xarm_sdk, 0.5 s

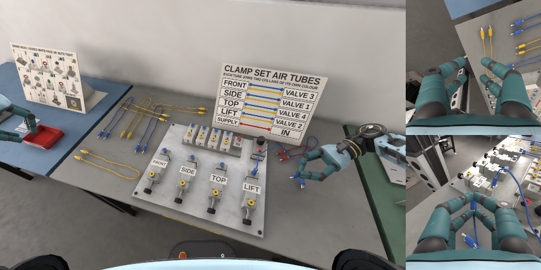R 346 -334 126, -29 84 -46, 95 32 0, 0, tips 19 -5 130, 19 5 130, -19 8 131, -19 -8 131. L 441 546 235, -8 -12 -99, 83 -56 0, 25, tips 19 20 131, 19 -20 131, -19 -20 131, -19 20 131. Base. Head -1 52. Camera 127 -1 610, 62 -1 -79, -1 -100 0
right.set_servo_cartesian([346.0, -334.0, 126.2, 179.7, -62.7, 109.1])
right.set_gripper_position(0)
right.move_thumb(18.6, -5.4, 129.9)
right.move_index(18.6, 5.1, 130.3)
right.move_middle(-18.6, 8.5, 131.5)
right.move_ring(-18.6, -7.7, 131.1)
left.set_servo_cartesian([440.6, 546.0, 235.2, 179.8, 8.1, 55.6])
left.set_gripper_position(187)
left.move_thumb(18.6, 20.5, 131.0)
left.move_index(18.6, -20.4, 130.8)
left.move_middle(-18.6, -20.4, 130.8)
left.move_ring(-18.6, 20.4, 130.8)
base.move(0.0, 0.0, 0.0)
head.move(-0.9, 51.8)

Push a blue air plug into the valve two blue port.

right.set_servo_cartesian([380.0, -279.7, 171.8, 179.6, -45.8, 128.7])
right.move_thumb(18.6, 5.4, 124.3)
right.move_index(18.6, -12.7, 120.4)
right.move_middle(-18.6, -12.5, 120.5)
right.move_ring(-18.6, 12.0, 121.0)
left.set_servo_cartesian([441.6, 546.5, 234.5, 179.8, 8.1, 55.6])
left.move_thumb(18.6, 20.5, 131.4)
left.move_index(18.6, -20.5, 131.6)
left.move_middle(-18.6, -20.5, 131.6)
left.move_ring(-18.6, 20.5, 131.6)
base.move(-0.2, -0.1, 0.0)
